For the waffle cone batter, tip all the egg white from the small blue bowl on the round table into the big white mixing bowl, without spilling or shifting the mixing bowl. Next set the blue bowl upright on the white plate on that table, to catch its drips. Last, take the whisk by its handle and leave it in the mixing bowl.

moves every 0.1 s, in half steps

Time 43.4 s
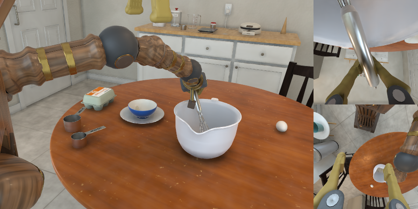C524 R498510359500600500461500592100e483478287 L542592492524561576405529507000e476529398

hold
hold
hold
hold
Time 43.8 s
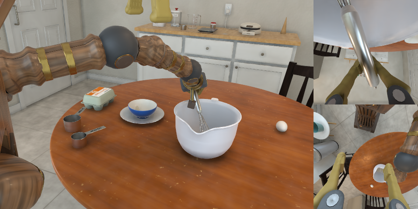C524 R498510359500600500461500592100e483478287 L542592492524561576405529507000e476529398

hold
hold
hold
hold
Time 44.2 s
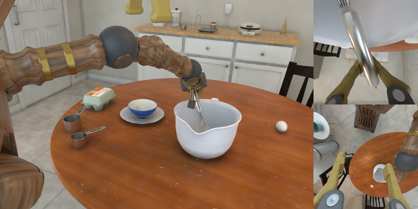C524 R498510359500600500461500592100e483478287 L542592492524561576405529507000e476529398

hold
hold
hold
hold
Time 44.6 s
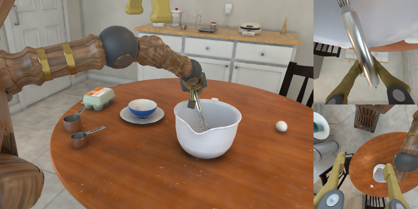C524 R498510359500600500461500592100e483478287 L542592492524561576405529507000e476529398

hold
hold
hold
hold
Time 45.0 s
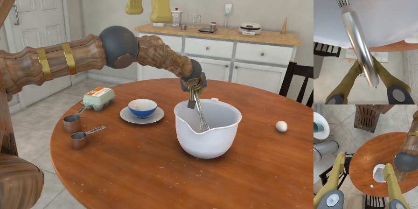C524 R498510359500600500461500592100e483478287 L542592492524561576405529507000e476529398

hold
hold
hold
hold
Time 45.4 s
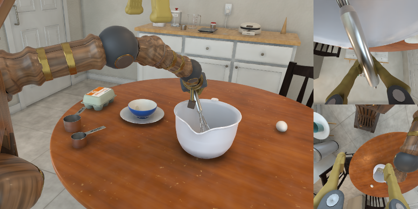C524 R498510359500600500461500592100e483478287 L542592492524561576405529507000e476529398

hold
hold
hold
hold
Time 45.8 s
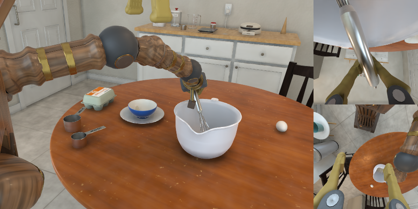C524 R498510359500600500461500592100e483478287 L542592492524561576405529507000e476529398

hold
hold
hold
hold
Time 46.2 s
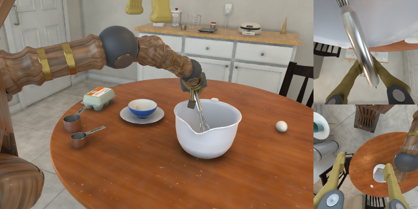C524 R498510359500600500461500592100e483478287 L542592492524561576405529507000e476529398

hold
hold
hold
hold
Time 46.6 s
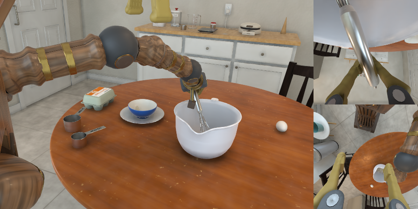C524 R498510359500600500461500592100e483478287 L542592492524561576405529507000e476529398

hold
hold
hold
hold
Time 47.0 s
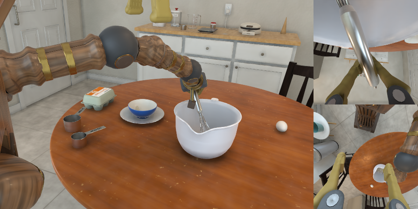C524 R498510359500600500461500592100e483478287 L542592492524561576405529507000e476529398

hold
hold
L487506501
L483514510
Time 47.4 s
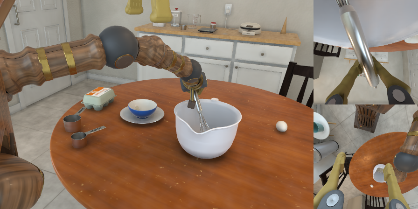C524 R498510359500600500461500592100e483478287 L542592492524561576405529507000e476529399

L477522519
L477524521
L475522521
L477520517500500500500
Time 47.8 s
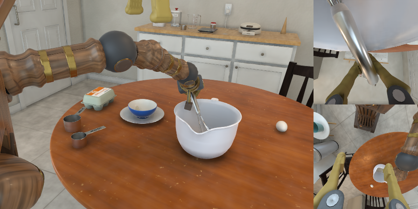C524 R498510359500600500461500592100e483478287 L540596497524561576405529507000e475533403

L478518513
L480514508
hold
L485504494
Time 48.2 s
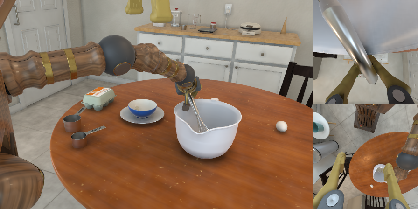C524 R498510359500600500461500592100e483478287 L539598500524561576405529507000e473536405

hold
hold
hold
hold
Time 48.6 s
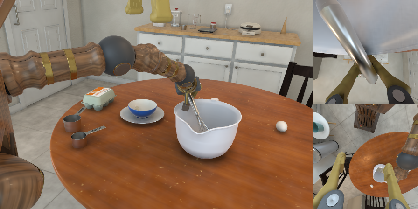C524 R498510359500600500461500592100e483478287 L539598501524561576405529507000e473536406

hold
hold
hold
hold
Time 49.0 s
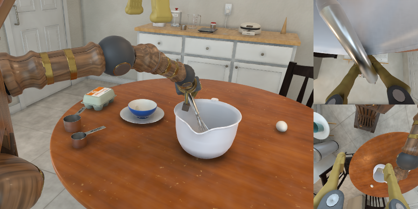C524 R498510359500600500461500592100e483478287 L539598501524561576405529507000e473536406

L486502490500500502540
L486498490500500500540
L482480490500500500540
L476458488500500500531
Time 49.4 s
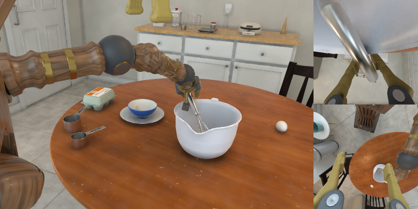C524 R498510359500600500461500592100e483478287 L539598500525561576405529508036e473535405

L466432486500500500500
L457416482500500500504
L452402476
L452392470500500500504
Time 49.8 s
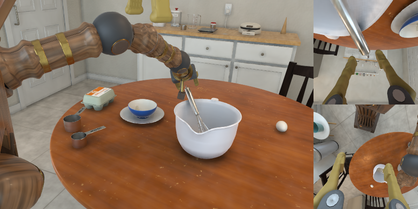C524 R498510359500600500461500592100e483478287 L534587499525560576405530508051e472520400

L449392463
L448398459500500500500
L450414459
L457432463
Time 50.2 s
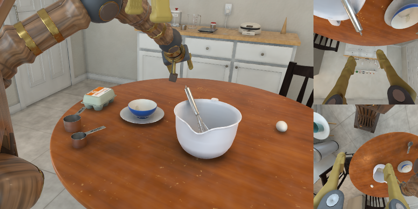C524 R498510359500600500461500592100e483478287 L526569493525560576405530508055e467502392

L471458475
hold
hold
hold
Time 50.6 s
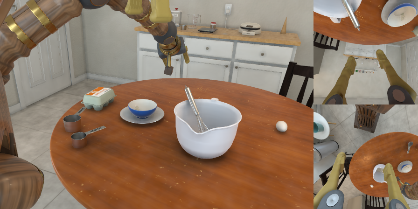C524 R498510359500600500461500592100e483478287 L522562490525560576405530508055e464497389

hold
hold
hold
hold
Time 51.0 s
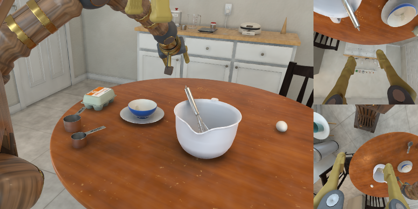C524 R498510359500600500461500592100e483478287 L522562490525560576405530508055e464497389

hold
hold
hold
hold
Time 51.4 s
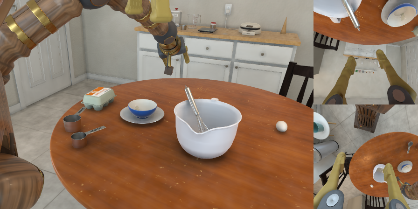C524 R498510359500600500461500592100e483478287 L522562490525560576405530508055e464497389

hold
hold
hold
hold
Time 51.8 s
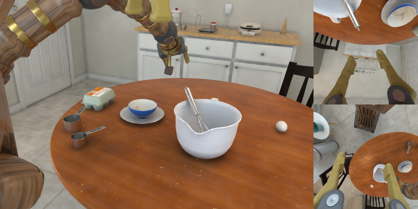C524 R498510359500600500461500592100e483478287 L522562490525560576405530508055e464497389

hold
hold
hold
hold
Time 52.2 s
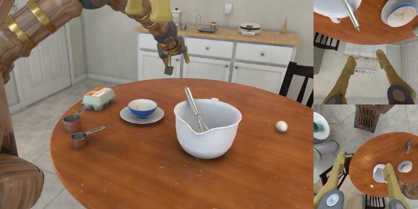C524 R498510359500600500461500592100e483478287 L522562490525560576405530508055e464497389

done
